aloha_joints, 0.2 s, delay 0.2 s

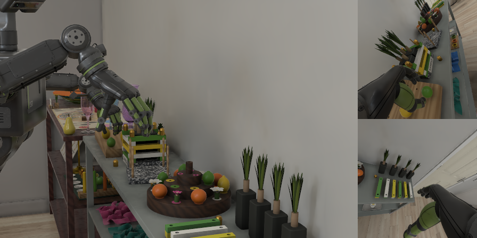R joints 78 86 -52 109 -103 84 -147, 431 -452 319, 0 0 -100, 98 -22 0, 96, tips 15 -12 123, 21 106 124, 4 106 125, -13 107 122, -28 104 102. L joints 110 129 -116 116 103 -54 -55, 258 483 103, 13 5 -99, -83 55 -8, 44, tips 15 -17 124, 23 -77 125, 6 -76 125, -10 -40 66, -21 -39 60. Torso joints 425. Base. Camera 584 -1655 580, -2 98 -19, 100 2 1
[1.923, 2.251, -2.023, 2.030, 1.796, -0.938, -0.961, 0.46, 0.015, -0.017, 0.124, 0.023, -0.077, 0.125, 0.006, -0.076, 0.125, -0.010, -0.040, 0.066, -0.021, -0.039, 0.060, 1.365, 1.509, -0.907, 1.903, -1.794, 1.470, -2.563, 1.00, 0.015, -0.012, 0.123, 0.021, 0.106, 0.124, 0.004, 0.106, 0.125, -0.013, 0.107, 0.122, -0.028, 0.104, 0.102, 0.425, 0.000, 0.000, 0.000]

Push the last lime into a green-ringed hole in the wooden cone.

[1.923, 2.244, -2.029, 2.031, 1.792, -0.931, -0.955, 0.46, 0.015, -0.018, 0.124, 0.023, -0.077, 0.125, 0.006, -0.076, 0.125, -0.010, -0.040, 0.065, -0.021, -0.039, 0.060, 1.364, 1.509, -0.907, 1.903, -1.794, 1.470, -2.563, 1.00, 0.015, -0.012, 0.123, 0.021, 0.106, 0.124, 0.004, 0.106, 0.125, -0.013, 0.107, 0.122, -0.028, 0.104, 0.102, 0.425, 0.000, 0.000, 0.000]
